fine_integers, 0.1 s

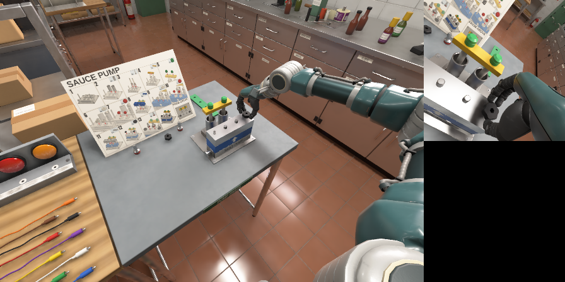R 592 -376 987, 0 1 -100, 98 22 1, 30, tips 13 24 124, 24 69 125, 6 69 124, -9 40 61, -21 39 55. Base. Head -23 49. Camera 125 -36 1469, 61 -25 -75, -39 -92 0
59151,-37556,98687,-19644,-24448,-193,2959,1339,2419,12398,2434,6876,12506,583,6880,12443,-941,3959,6060,-2124,3893,5461,0,0,0,-4010,8497

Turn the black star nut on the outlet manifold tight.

59117,-37518,98594,-21240,-22952,-164,2218,1512,2832,12479,2334,6476,12506,583,6557,12522,-1045,3974,6650,-2120,3904,5974,-3,-5,0,-4012,8487
